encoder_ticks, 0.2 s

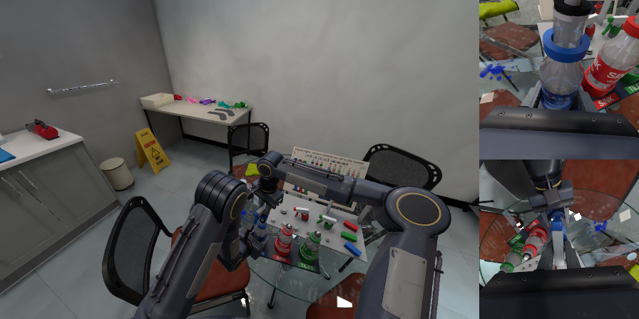R joints 6 49 59 86 -54 87 -78, 468 -32 240, 1 0 -100, 66 75 1, 20. L joints -39 61 -21 127 -8 -54 1, 460 -28 61, 69 -48 -55, -57 -82 0, 57. Torso joints 477. Base. Camera 60 11 758, 81 11 -57, 13 -99 0
2119,2601,2716,3027,1435,3038,1163,20,1601,2744,1806,3495,1953,1431,2062,57,477,0,0,2048

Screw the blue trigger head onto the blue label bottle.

2122,2601,2715,3047,1437,3025,1176,0,1601,2744,1806,3496,1953,1431,2062,51,477,0,0,2048
